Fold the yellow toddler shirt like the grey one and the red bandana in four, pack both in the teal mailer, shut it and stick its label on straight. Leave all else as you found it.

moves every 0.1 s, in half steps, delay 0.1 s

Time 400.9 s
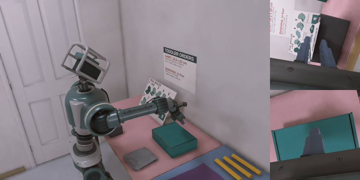C524 R568724589545587522544500410000e523643512 L420744623599500517500600500022e368688664

hold
L500500500500500500495
hold
L500500500500500500495
hold
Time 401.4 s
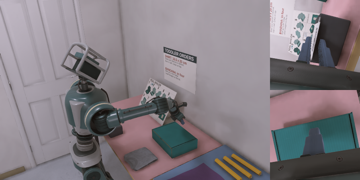C524 R568724589545587522544500410000e523643512 L420744623599500517500600500013e368688664

L500500500500500500497
hold
L500500500500500500497
hold
hold
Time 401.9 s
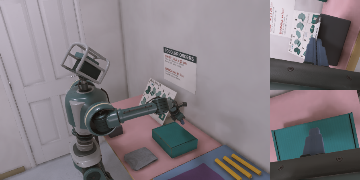C524 R568724589545587522544500410000e523643512 L420744623599500517500600500001e368688664

hold
hold
hold
hold
hold
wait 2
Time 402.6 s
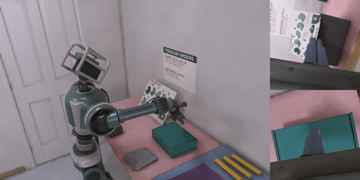C524 R568724589545587522544500410000e523643512 L420744623599500517500600500001e368688664

hold
hold
hold
hold
hold
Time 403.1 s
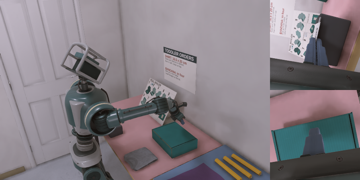C524 R568724589545587522544500410000e523643512 L420744623599500517500600500001e368688664

hold
hold
hold
hold
hold
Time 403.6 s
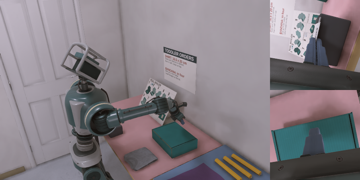C524 R568724589545587522544500410000e523643512 L420744623599500517500600500001e368688664

hold
hold
hold
hold
hold
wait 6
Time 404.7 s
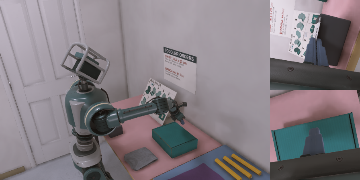C524 R568724589545587522544500410000e523643512 L420744623598500517500600500001e368688664

hold
hold
hold
hold
hold
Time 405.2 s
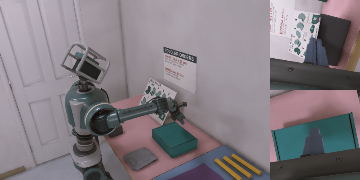C524 R568724589545587522544500410000e523643512 L420744623599500517500600500001e368688664

hold
hold
hold
hold
hold
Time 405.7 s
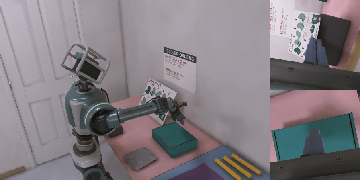C524 R568724589545587522544500410000e523643512 L420744623599500517500600500001e368688664

hold
hold
hold
hold
hold
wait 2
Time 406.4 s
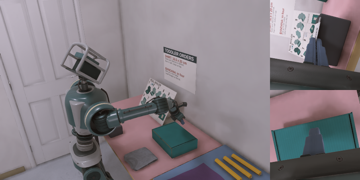C524 R568724589545587522544500410000e523643512 L420744623599500517500600500001e368688664

hold
hold
L500498500
L499496498
L497492499
L497490499
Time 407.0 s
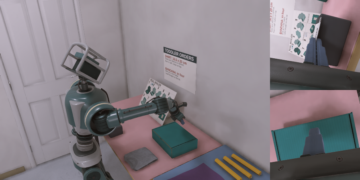C524 R568725589545587522544500410000e523643512 L420743623598500517500600500000e367687665

L497490497
L497490497
L497490499
L497490499
L497490499
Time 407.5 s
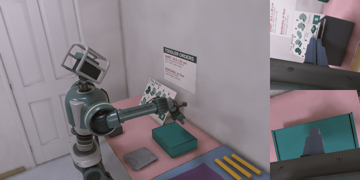C524 R568724589545587522544500410000e523643512 L420741622598500517500600500000e367685665

L497490499
L499490498
L499490498
L497490499
L497490499
